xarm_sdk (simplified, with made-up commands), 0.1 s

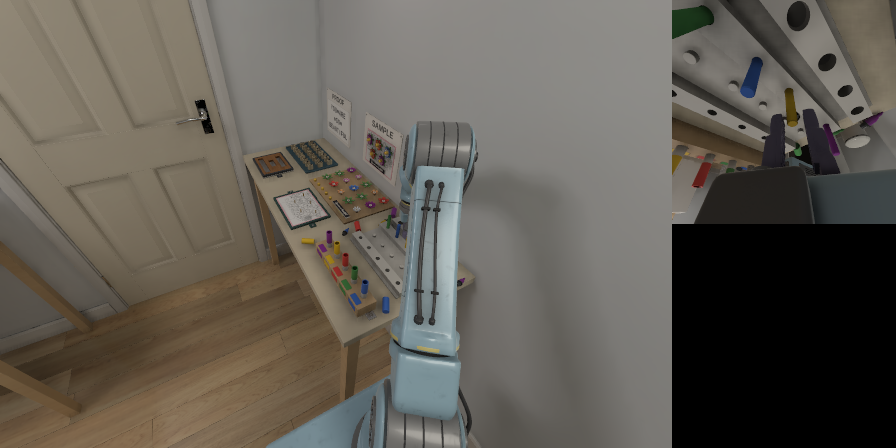R 486 -336 56, -12 6 -99, -50 -87 0, 20. Camera 15 147 664, 67 -34 -66, -45 -89 0
arm.set_servo_cartesian([486.1, -335.5, 56.4, 179.7, 7.8, -29.8])
arm.set_gripper_position(233)

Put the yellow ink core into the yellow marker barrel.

arm.set_servo_cartesian([485.3, -337.8, 56.7, 179.7, 7.7, -29.9])
